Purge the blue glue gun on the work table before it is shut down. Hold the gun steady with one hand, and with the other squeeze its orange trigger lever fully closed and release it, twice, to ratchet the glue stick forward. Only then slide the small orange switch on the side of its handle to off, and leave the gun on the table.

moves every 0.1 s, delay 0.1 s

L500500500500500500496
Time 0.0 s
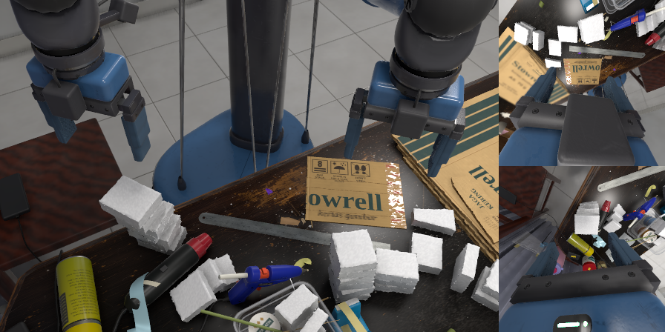C551 R453612351500600500596500471094e445567429 L544617348500600500404500529094e543583424

R500500500500490500500 L497500499499503500500
R500500501500475500500 L492501497498507501492
R500499501500462500500 L488502495497509501500
R500499500500453500500 L487502495497510501488
R500500500500448500500 L487502495497510501500
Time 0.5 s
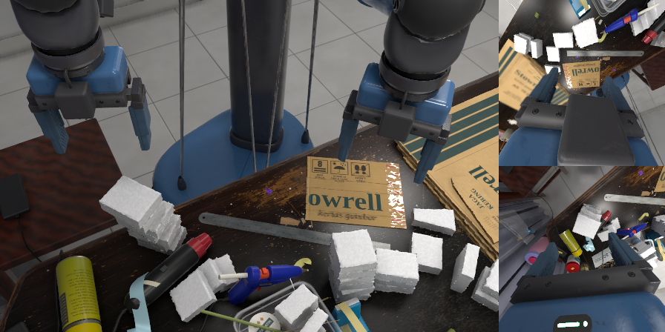C551 R453612351500600500599500514094e445567429 L540618346499600497408500539082e542583424

R500500500500447500500 L488502495497510501496
R500500500500447500500 L488502495497510501500
R500500500500447500500 L488501495497510502496
R500500501500446500500 L487501494497510502500
R500499501500446500500 L487501495497510501496
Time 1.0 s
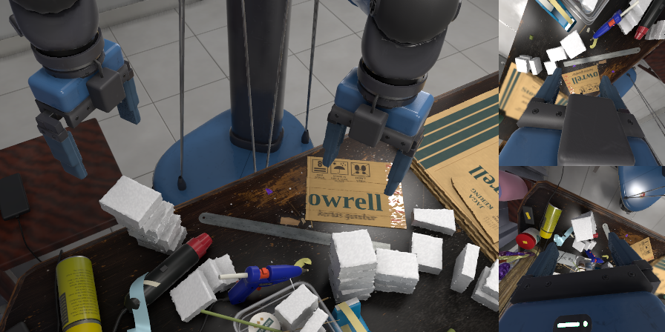C551 R453613351500600500540500592094e445567429 L533619343495600492417501556074e540583425

R500499500500447500500 L488502495497510501500
R500500500500447500500 L488502495497510501496
R500500500500449500500 L488501495497510501500
R500500500500452500500 L487501495497510501496
R500499500500458500500 L487502495497510501500
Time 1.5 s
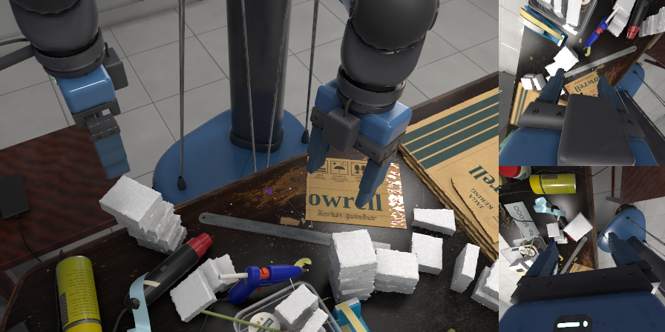C551 R453613351500600500444500583094e445566429 L527620340492599488430503571062e539583424

R500499501500464500500 L488502495497510502496
R504500500496473502500 L488502495497510502500
R511501500491482505500 L487501495497510501496
R515501501489488507500 L488501496497510501500
R515500501488490507497 L488501496496510501496
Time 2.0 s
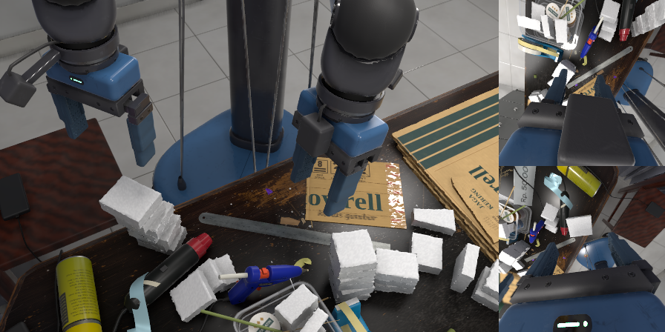C551 R456613351496600491409500542094e447569432 L519621337487598485445506583054e538583424

R516500500487489507500 L488501495496510501500
R516501500487489507495 L487502495497510501496
R516501500488489506500 L487502495497510502500
R516501499488489506500 L487501495497510502500
R516501500487489507500 L491501497498507501500
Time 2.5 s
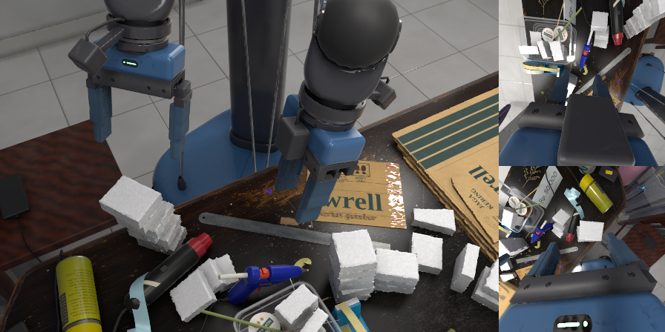C551 R465613351488593467403495523089e451577444 L512622335481596481462510592046e536583423

R516501500487489507500 L496500499499503500500
R517501500488489507500
R517502501488489507497
R517503501487489506500
R517503500487489506500
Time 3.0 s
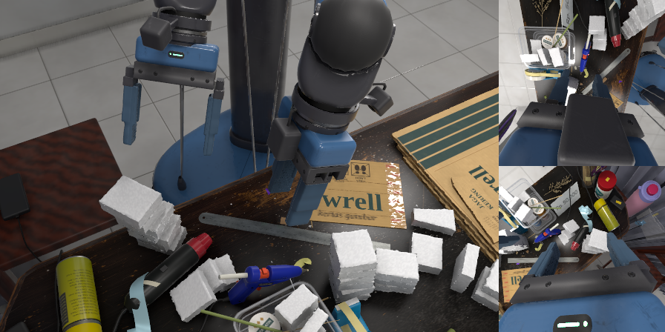C551 R474614351485581443401485504089e453582456 L511622334480596481466511593046e536582422

R517503500488489507496
R517503500487489507500
R517504501487489506500
R518504501488489506497
R518504501488489507500
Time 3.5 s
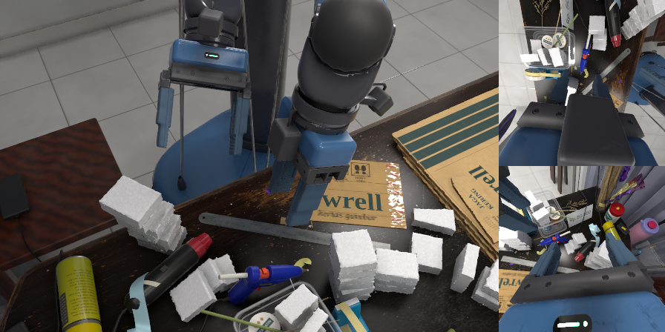C551 R483616351490564424404473490085e452586466 L511622334480596481466511593046e536582422

R518504502487489507500
R518505502487489507500
R518505502487489507500
R519505502488489506500
R519505502488489506497
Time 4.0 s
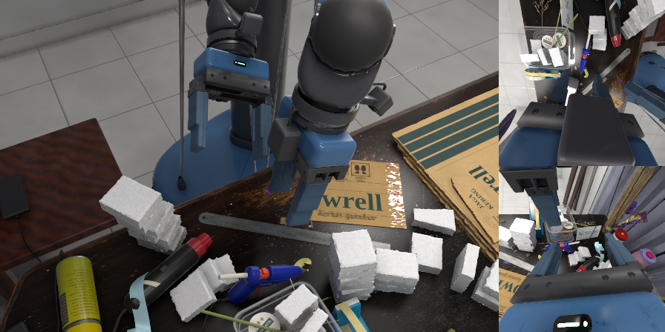C551 R494619352501541409414455478082e450587472 L511622334480596481466511593046e536582422

R514504502491492505497
R506502502496496502500
hold
hold
hold
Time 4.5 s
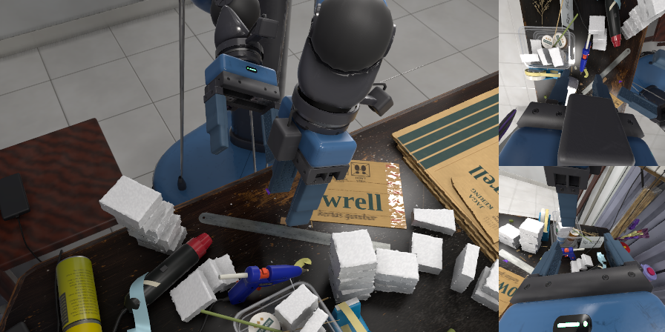C551 R499620352508532406418448475079e450588474 L511622334480596481466511593046e536582422

hold
L500500500
R500504500e500504500 L500504500e500504500
R500510500e500511500 L500511500e500511500
R500517500e500518500 L500517500e500518500
R500523500e500521499 L500522500e500521500
R500526500e501521499 L500526500e500521501
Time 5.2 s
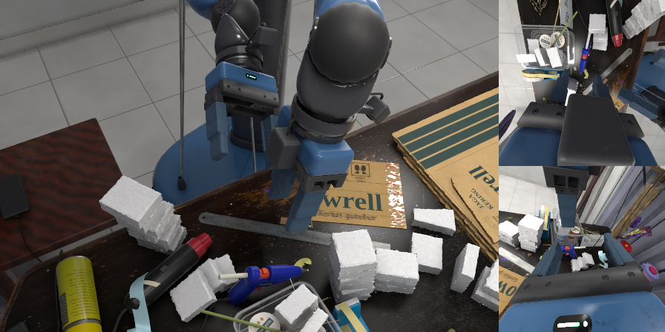C551 R498625352508532406418448475079e450592473 L511627334480596481466511593046e536587422

R500524500e501520499 L500525500e500520501
R500521500e500520499 L500521501e500520500
R500519500e500520500 L500518500e500520500
R500518500e500520500 L500518500e500520500
R500519500e500520500 L500520500e500520500
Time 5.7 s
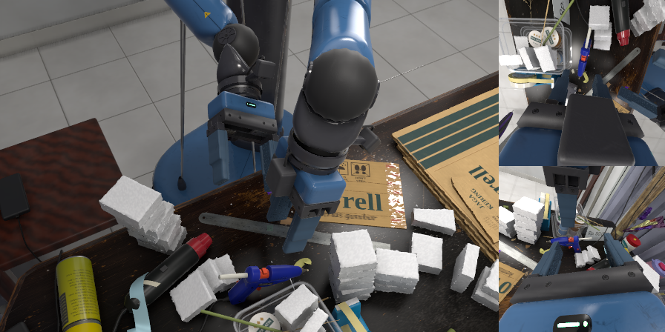C551 R498637352508532406418448475079e450604473 L511639334480596481466511593046e536598422

R500520500e500520500 L500520500e500520500
R500520501e500520500 L500519500e500520500
R500519501e500520500 L500518500e500520500
R500516500e500520501 L500516501e500520499
R500510500e500518501 L500511501e500517499
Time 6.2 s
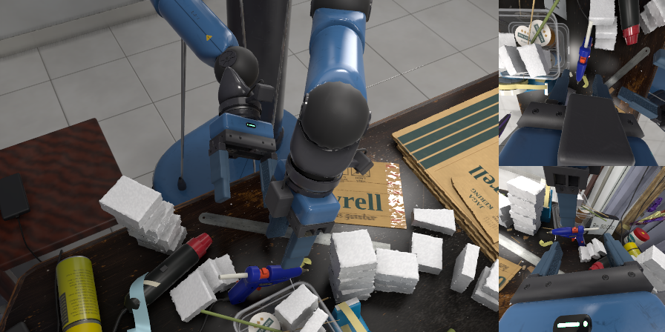C551 R498649352508532406418448475079e450615473 L511651334480596481466511593046e536609422

hold
hold
hold
hold
L500502499
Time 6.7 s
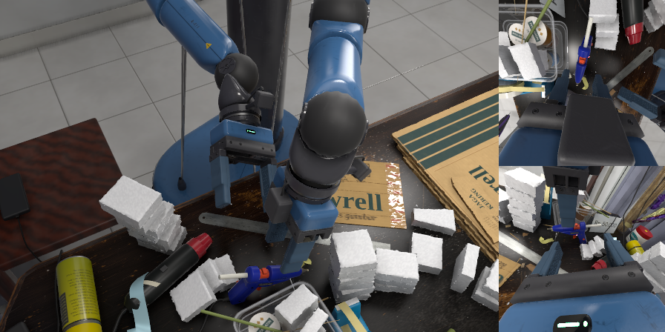C551 R498651352508532406418448475079e450619473 L511654334480596481466511593046e536614422

L498512497500499500500
L497521495500498500496
L497522495
L497518495500499500492
L497515496
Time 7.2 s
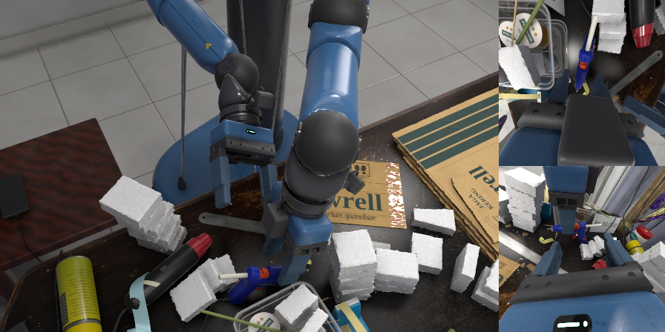C551 R498651352508532406418448475079e450619473 L510661332480596481465511593046e536613422

L497513498
L498508499
hold
hold
L500499500500500500462
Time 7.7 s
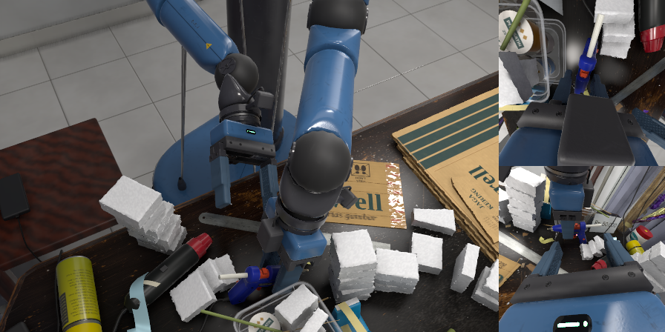C551 R498651352508532406418448475079e450619473 L509667331480596481464511593038e535613421

hold
hold
hold
hold
hold
hold
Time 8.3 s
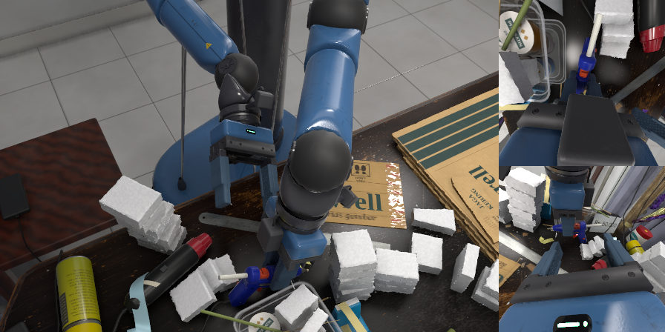C551 R498651352508532406418448475079e450619473 L508666331480596481464511593022e535613420

hold
R501507489500500500495 L501495500
R502513479500499500490 L501490501
R503514475 L503488501501501501500
R502515476500499500492 L505489502
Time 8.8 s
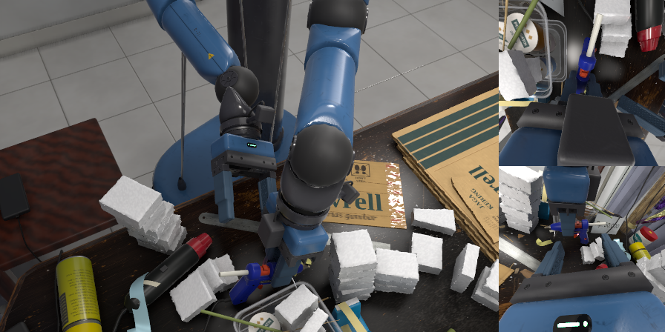C551 R499655346509532406419448475069e452618469 L509664331480596481464511593022e535613421

R503514477 L508490502502501501500
R502513479500499500500 L509493504503501501500
R501508487 L506495503502501501500
hold
hold
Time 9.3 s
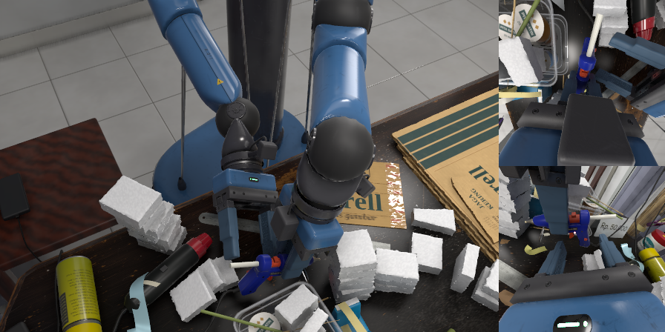C551 R500661336510532406419448474063e458613456 L513660332478596485466507594022e537613420

hold
hold
hold
hold
hold
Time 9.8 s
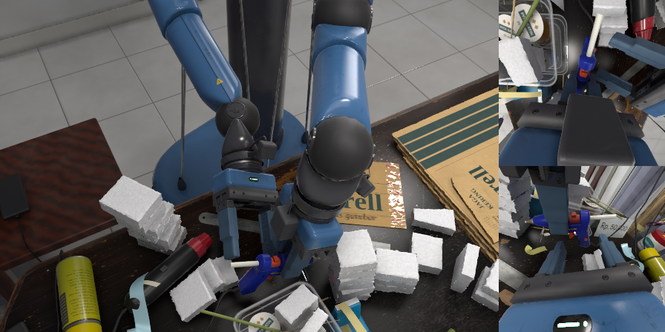C551 R500661336510532406419448473063e458613456 L512660332478596485466507594022e537613420

R501503492500500500497
R501506485500500500495
R501506485
R501505488500500500500
R501504489500500500496
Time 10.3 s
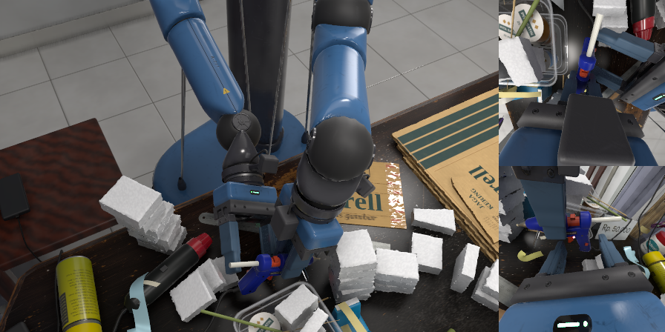C551 R501664331510532406419448474058e461609450 L512660332478596485466507594022e537613420

R501503490
R501502494
hold
hold
R500499500500500500466
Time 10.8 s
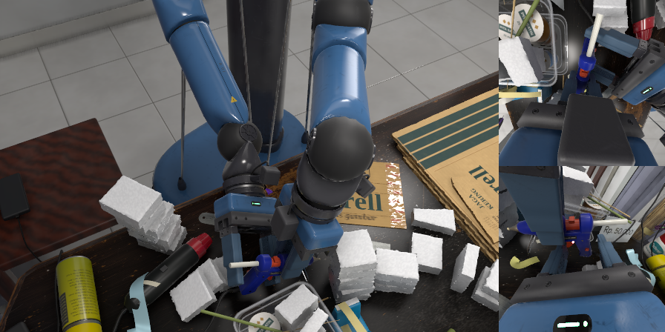C551 R501665327510532406419448474057e463604443 L512660332478596485466507594022e537613420

hold
hold
hold
R500499500500500499525
hold
hold
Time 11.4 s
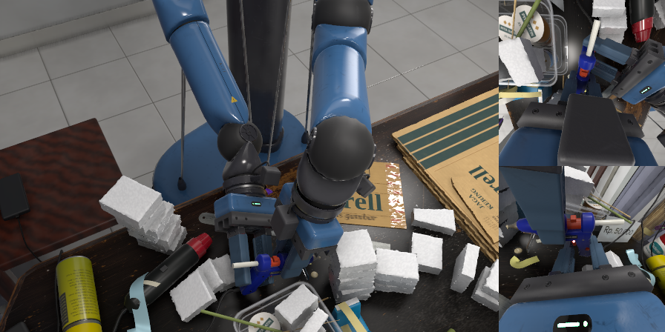C551 R501665327510532406419447473032e464604443 L512660332478596485466506594022e537612420

hold
hold
R499500501500500500500
R500500500500500500466
R500500500
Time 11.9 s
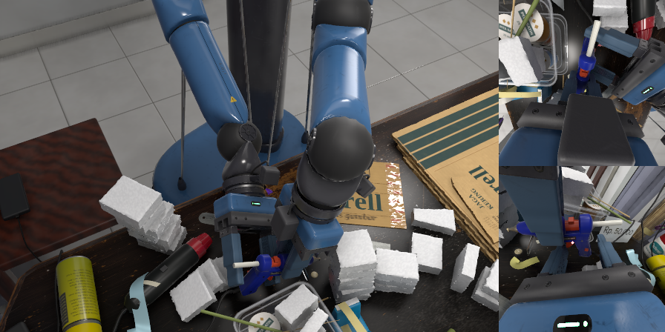C551 R501665327511532406419448473057e463604443 L512660332478596485466507594022e537613420

hold
hold
hold
hold
hold
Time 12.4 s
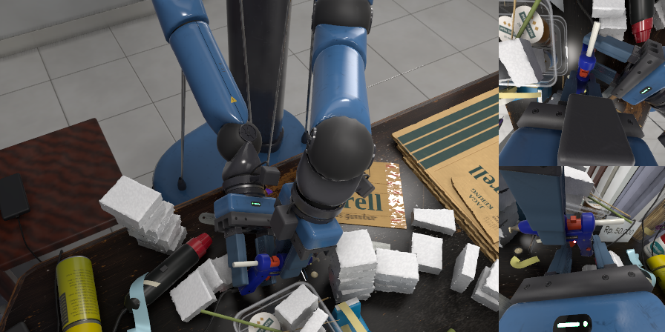C551 R501665327511532406419448473036e463604443 L512660332478596485466506594022e537612420

hold
hold
hold
R500499500500500499525
hold
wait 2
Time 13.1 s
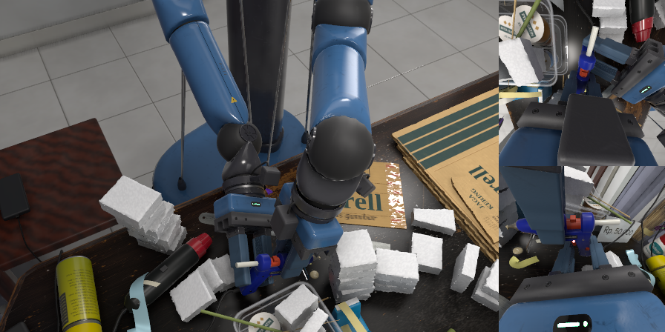C551 R501665327511532406419447473032e464604443 L512660332478596485466506594022e537612420

hold
hold
hold
R500500501
hold
hold
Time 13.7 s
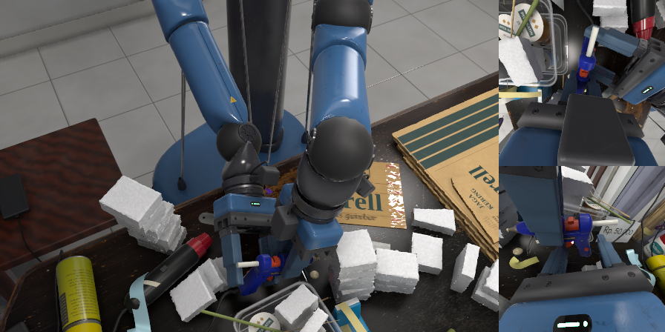C551 R501665327511532406419448473057e463604443 L512660332478596485466507594022e537613420

R499498507
R499496515499500500473
R499495518
R498493516500500500460
R494494510500500500460
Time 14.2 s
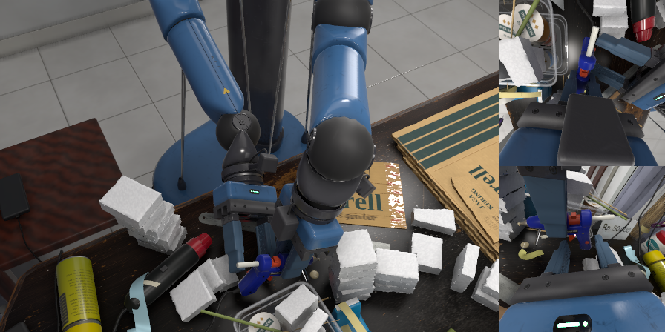C551 R500663333511531406419448474042e460609450 L512660332478596485466507594022e537613420

R491495504500500500466
hold
R498498499
R501499497
R502499495
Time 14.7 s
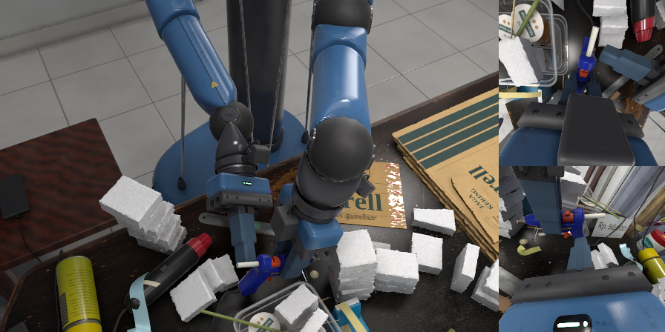C551 R498661334511531406419448473000e457613455 L512660332478596485466507594022e537613420

R502500494
R501501494
R500502496
R499504498
R498504499
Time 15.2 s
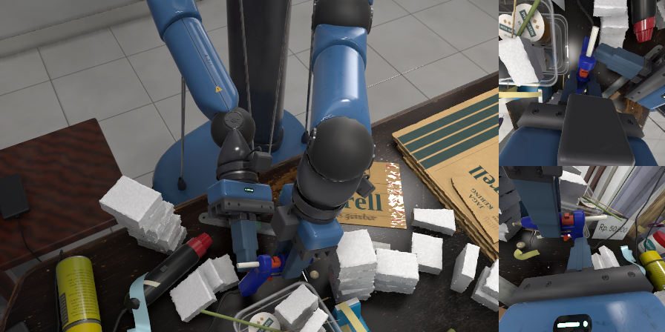C551 R498662332511531406419448473000e459611452 L512660332478596485466507594022e537613420

R497504499
R497504498
R498503498
R498502499
R498502500
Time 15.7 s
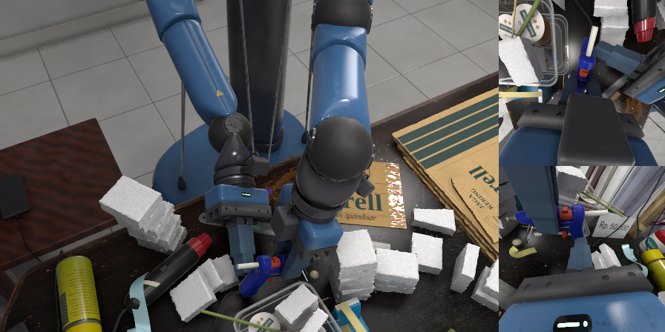C551 R497664331511531406419448473000e459610450 L512660332478596485465507594022e537613420

R498501504
R498499508500500500530
R497497514
R497495517499500500540
R497495518499500500540
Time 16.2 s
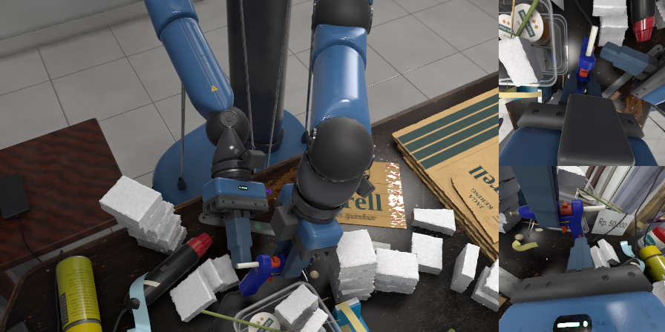C551 R496664335511531406419448473000e457612455 L512660332478596485466507594021e537613420

R497495517500500500540
R498497511500500500538
hold
hold
hold
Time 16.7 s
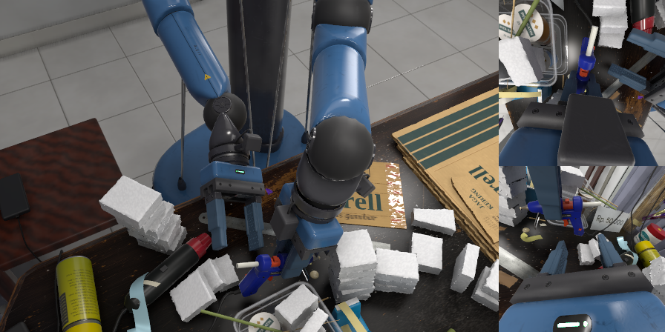C551 R495663341511531405419448474058e454616463 L512660332478596485466507594021e537613420

R499492509500500500512 L493503501502497502500
R498484518500500500524 L486507502503495503500
R498481522 L489510502502496502500
R498480521500500500512 L495512502
R498480521 L498511501
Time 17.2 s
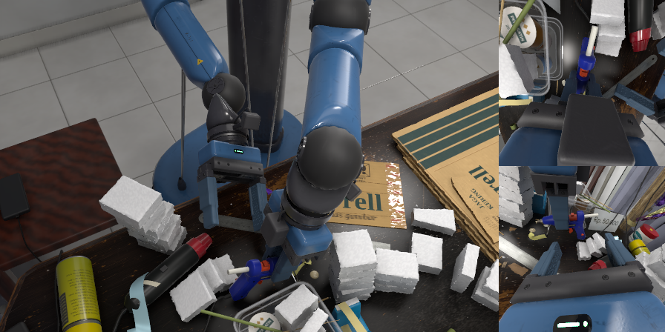C551 R494656348511531406419448473089e450618470 L508664333476596487461503592021e536612419

R498482519 L499508500
R499489511 L500504500
hold
R500500500
hold
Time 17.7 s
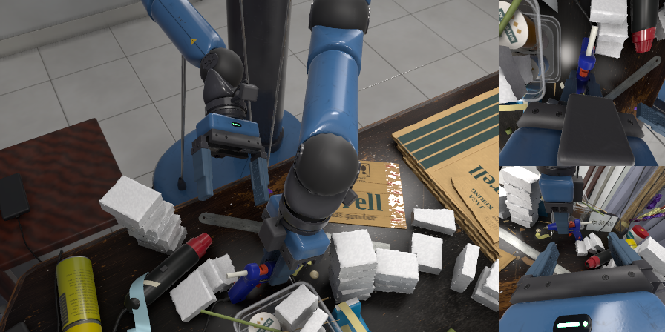C551 R493650355511531406419448473094e446620478 L508667333476596487461503592021e536612419

L500500500
hold
hold
hold
L500500500500500500521
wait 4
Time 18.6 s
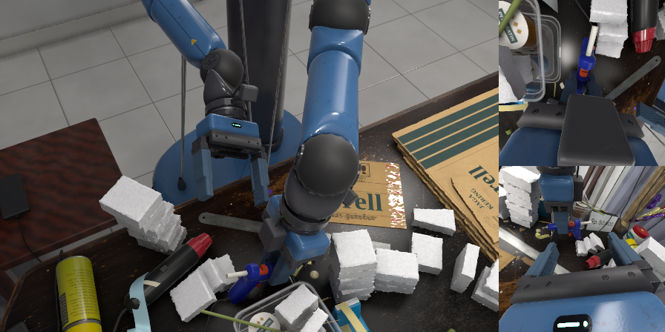C551 R493650355511531406419448473094e446620478 L508667333476596487461502592028e536612419

hold
L500499500
L503491501
L506480503499500500507
L507474506
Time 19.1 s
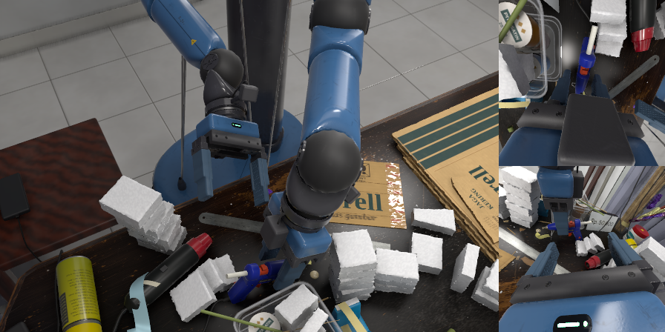C551 R493650355511531406419448473094e446620478 L509664333476596487461503592048e536612419

L507472509499500501522
L507470514497500501500
L508468521496500501531
L508467525495500501500
L507468526495500502500
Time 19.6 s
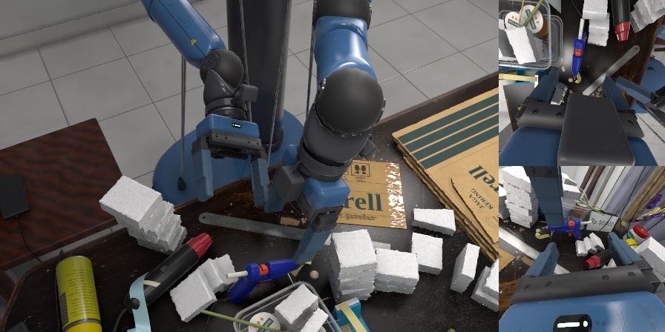C551 R493650355511531406419448473094e446620478 L513649340475595482461507592085e538615426

L505479518
L502493507
hold
hold
hold
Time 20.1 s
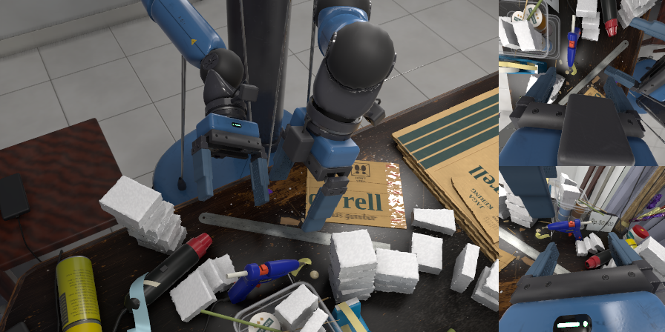C551 R493650355511531406419448473094e446620478 L515640347473594478460510591094e539618433

hold
L500499501
hold
L500499500
hold
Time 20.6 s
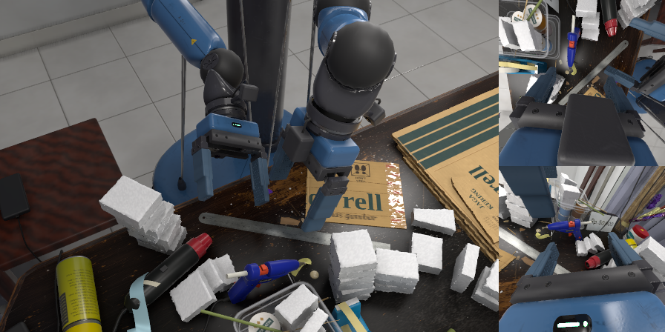C551 R493650355511531406419448473094e446620478 L515640347473594478461510591094e539618433

hold
hold
hold
hold
hold
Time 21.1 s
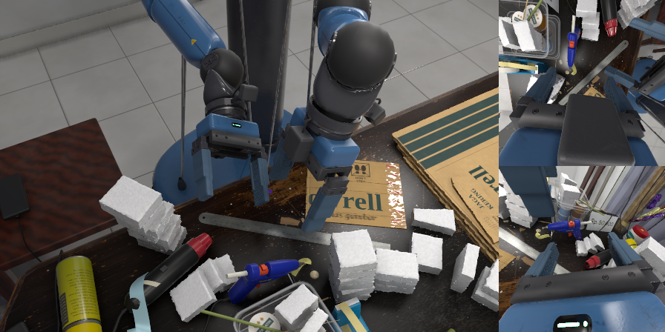C551 R493650355511531406419448473094e446620478 L515640347473594478461510591094e539618433

done
